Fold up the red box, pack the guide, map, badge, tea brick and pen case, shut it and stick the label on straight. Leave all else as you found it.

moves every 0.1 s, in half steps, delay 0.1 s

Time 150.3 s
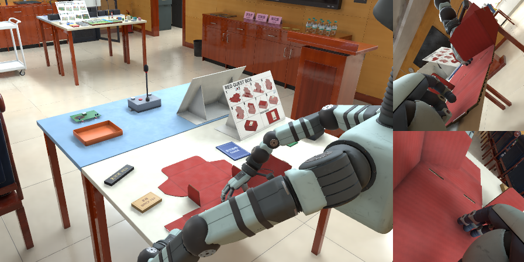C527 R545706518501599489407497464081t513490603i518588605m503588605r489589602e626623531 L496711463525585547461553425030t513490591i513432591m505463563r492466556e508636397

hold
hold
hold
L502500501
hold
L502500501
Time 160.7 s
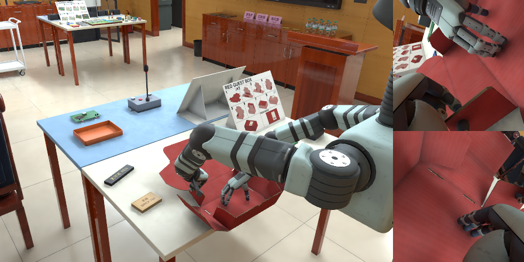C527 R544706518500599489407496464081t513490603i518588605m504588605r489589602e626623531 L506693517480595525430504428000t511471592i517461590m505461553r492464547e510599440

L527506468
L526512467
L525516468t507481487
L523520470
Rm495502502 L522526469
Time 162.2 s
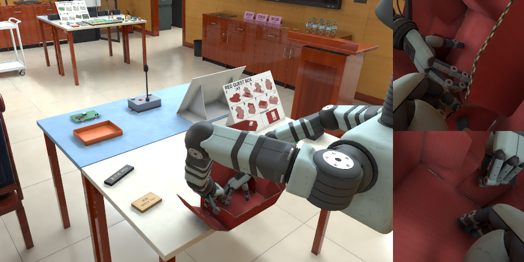C527 R545706518500599490407497464081t513493604i518588605m503589605r489589602e626623531 L520699502480595525430504429000t513470590i516459591m506461551r492464547e507596435

hold
hold
Rt501503500
Rm498500501
hold
hold
Rt500502501
hold
Li504515487
Rm498500502
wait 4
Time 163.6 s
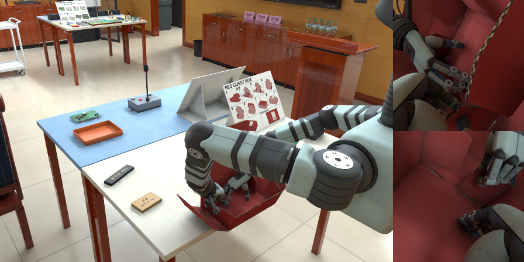C527 R544706518500599490407497465081t513493603i518588605m503588605r489589602e625623531 L520699502480595525430504429000t513470590i516459591m506461550r492464547e507596435

Rt500503500
hold
hold
hold
hold
Rt499503501m497499502
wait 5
Lt506482490i504515486
hold
Rm498499502
hold
hold
hold
Rm498499501
hold
hold
hold
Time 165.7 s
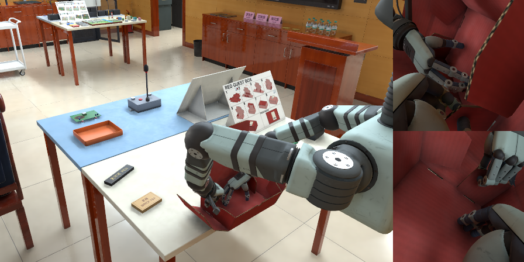C527 R544706518500599490407497465081t513493603i518588605m503588605r489589602e626623531 L520699502480595525430504429000t514471590i516459591m506461550r492464547e507596435

hold
hold
hold
hold
hold
hold
hold
hold
hold
hold
hold
Rm498499502
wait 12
Lt507482490i504515485
Rt499503500
hold
hold
hold
Rm498499502
R504526501t499503501 L493514499 B499501499
R500526503501498490500 L490514499497498497500 B498502496
R496526505501496490500 L486514501498496499500 B495504493
R492526506502496491500 L482514503498494499500 B493506489
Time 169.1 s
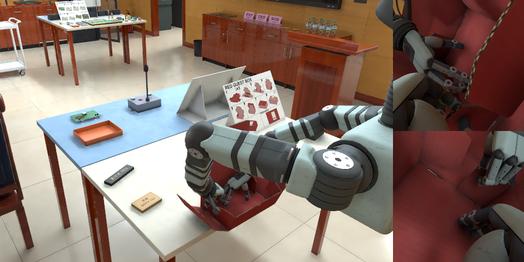C527 R544706518500599489407497464081t513493603i518588605m504588605r489589602e625623530 L520699502480595525430504429000t514471590i516459591m506462550r492464547e507596435

R488526508502496491500 L477514502498494496500 B491508486
R485526508502494491500 L476512501498494496500 B490510484
R482526509502494491500t498502500 L475514503497492497500 B489510484
R483528509502494491500 L476514504497492498500 B489510483
R484528508502494491500m497499501 L478514503498494499500 B490509484
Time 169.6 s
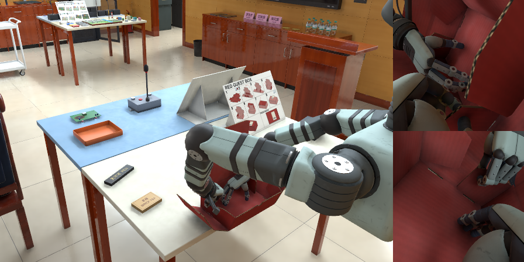C527 R544706518500599490407497465081t513494604i518588605m504588605r489589602e624622521 L520699502480595525430504429000t514471590i516459590m506462550r492464547e508597434

R488528506500494490500 L480514503498494499500 B491508486
R494528505 L483514503 B493506490
R498526503501498491500 L489512502498496496500 B495504493
hold
Rt500502501
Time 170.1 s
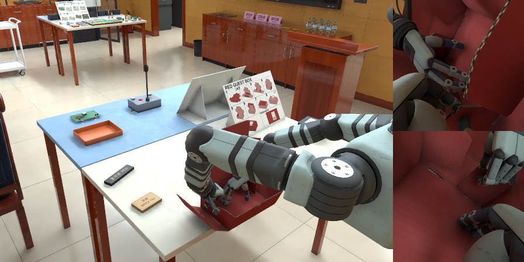C527 R544706518501599490406497465081t512494603i518588605m503588605r489589602e620623511 L520699502480595525430504429000t514471590i516459591m506462550r492464547e508598434

R507526500
hold
Rm497499502
R508526499500500493500
hold
Rt500501500
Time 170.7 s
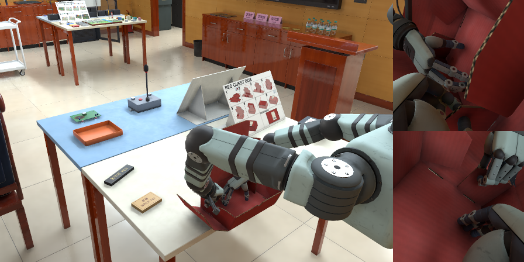C527 R544706518501599490407497464081t513494604i518588605m503588605r489589602e620623511 L520699502480595525430505428000t514471590i516460590m506462550r492464547e508598433

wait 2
R499502502500500500500 L499502502500500500500
hold
Lt506482491i504515485
Rt499499500m500499500
Rt499498500
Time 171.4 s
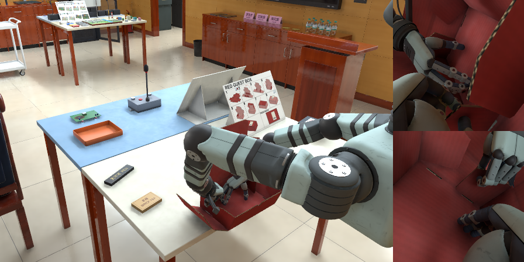C527 R544705519499599490407496464081t513494604i518588605m501588606r489589602e621622512 L520699502480595526430505429000t515471590i517459590m506461550r492464547e508597433

Rt499497500
Rt500497500m501499500
R504484498m502499500
R505460496
R512436501502504501500m501500499
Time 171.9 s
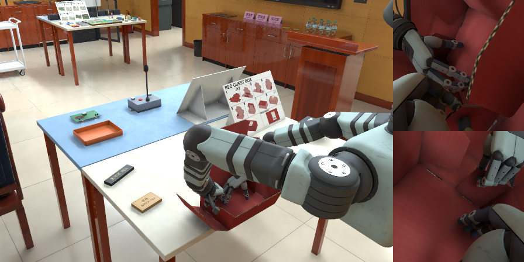C527 R544703518500599490407497464081t513491604i518588605m502588606r489589602e622621512 L519698502480595526430505429000t515471591i516459591m505461550r492464547e508597433

R527428504503508502500
R542422510504514505500
R555418512506518509500e598466542
R564418513508520510500e606468533
R566416514508522510500e603466524
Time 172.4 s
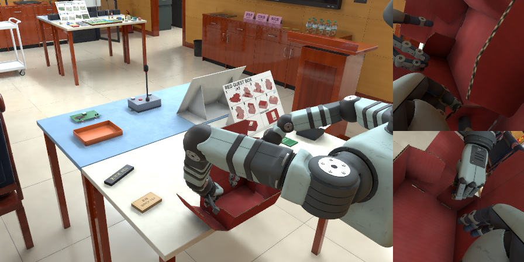C527 R553684521495600494403494475081t513491604i518588605m503588605r489589602e639611522 L519698502480595526430505429000t515471591i516459591m505461551r492464547e508597433

R563418518505524511500e598468513
R563420522501524513500e597472505
R565420529498524513500e601476495 L500504497
R565424529497526515500
R547446521498518510500
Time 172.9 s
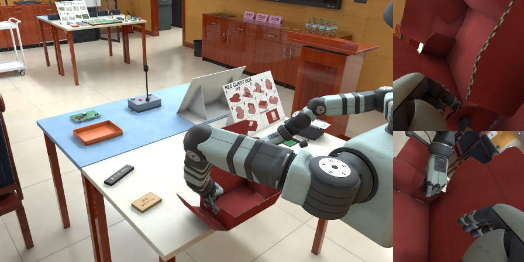C527 R570663527483599499402483496081t513491604i518588605m503588605r489589602e667603525 L519698502480595526430505428000t515471591i516459591m505461551r492464547e508597433

R521476508499508504500
hold
hold
hold
hold
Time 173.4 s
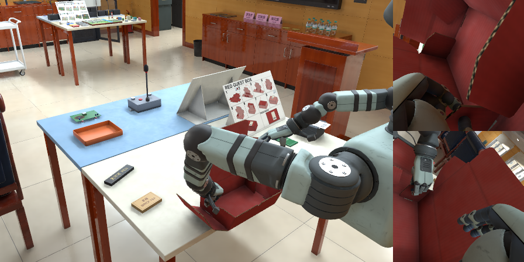C527 R574658529480598500402480502081t513491604i518588605m503588605r489589602e676601523 L519698502480595526430505428000t515471591i516459591m505461551r492464547e508597433

hold
R501500498
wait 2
R500500497
Rt500499500i500502499m500501500
Rt500493497i500509496m500506498r500502499
Rt500485492i500516491m500513494r500509495
Rt499482488i500523485m500519488r500516491
Rt500484488i500516488m500514490r500517489
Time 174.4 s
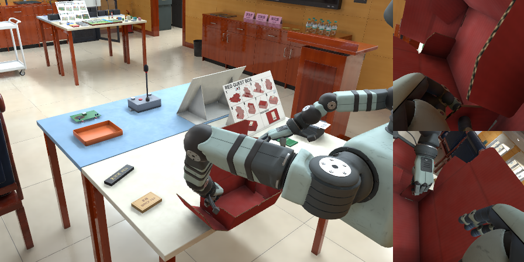C527 R574658529480598500402480502081t513484601i518593603m503593603r489591601e676601523 L519698502480595526430505428000t515471591i516459591m505461551r492464547e508597433

Ri500511491m500510492
Ri500506494m500506495r500508494
Ri500502497r500505496
R501500498t500500499i500496502m500499501r500499501
R529508511501502506500t500504503i500494504m500496504r500496503
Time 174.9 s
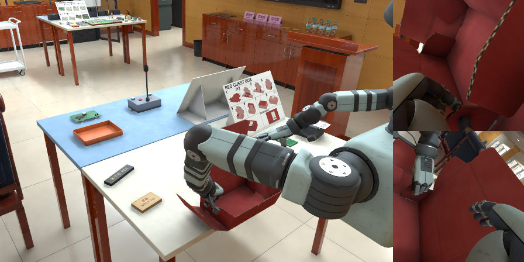C527 R574658529480598500402480502081t513469589i518611590m503610591r489610589e676601523 L519698502480595526430505428000t515471591i516459591m505461551r492464547e508597433

R565520529502506511500t500503502i500496502m500499500 Lt506483491i505516484
R592528540501508516500t500499500i500499500m500499500r500499500
R595530542500508517500t500501502i500499501m500498501r500499500
R595530545502508518500t500503502i500498501m500498501
R592532543503508517500t500513508i500492505m500495503r500500501
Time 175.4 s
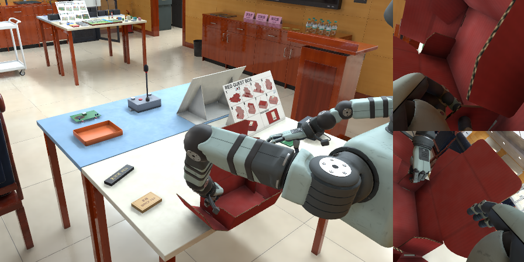C527 R590663536470595502405470506081t513470591i518606593m503608593r489606591e692603516 L520698502480595526430505428000t515471591i516459591m505461551r492464547e508597433

R576542534502506514500t500499498i500501499m500501500r500501500
R555558522500506510500t500499500i500502500m500500501r500500501
R529574511t500504502i500499501m500499501
R507582500500502503500t500497498i500502499m501500500
R491578491t500498499i500501499r500500499e468542514
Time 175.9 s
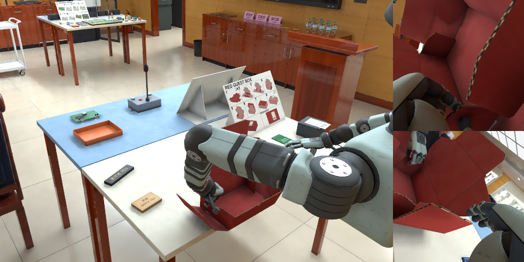C527 R607676544460592505409460511081t513474594i518604594m503606595r489606592e702607510 L520698502480595526430505428000t515471591i516459591m505461551r492464547e508597433

R486568488500500500500t500496498m500501500r500500499e470540511
R490544490
R496518495
hold
hold
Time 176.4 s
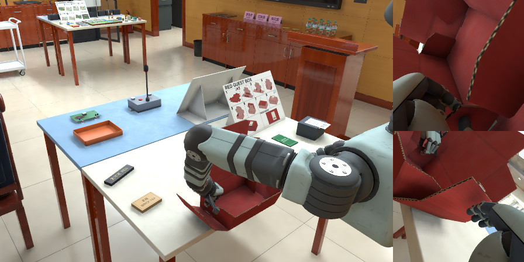C527 R605691543459591505409459511081t513473593i518605594m503606595r489606591e696614512 L520698502480595526430505428000t515471591i516459591m505461551r492464547e508597433

hold
hold
R497496498
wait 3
R486490488
R472484478
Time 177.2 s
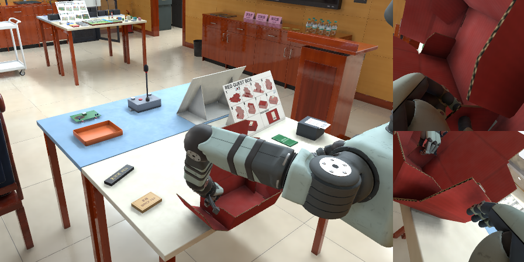C527 R605691543460591505409459511081t513473593i518605594m503606595r489606591e696614512 L520698502480595526430505428000t515471591i516459591m505461551r492464547e508597433

R464480472
R465480470
R465482470
R465484470
R465486470
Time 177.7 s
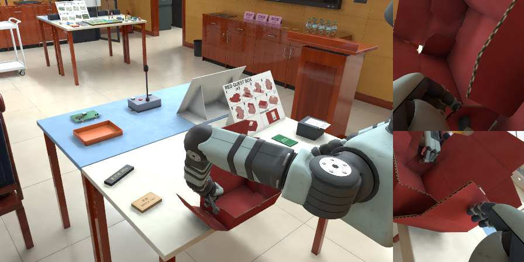C527 R597686537460591505409459511081t513473593i517605594m503606595r489606591e695613513 L520698502480595526430505428000t515471591i516459591m505461551r492464547e508597433

R466488471
R479494481
hold
hold
R500500497i501500501
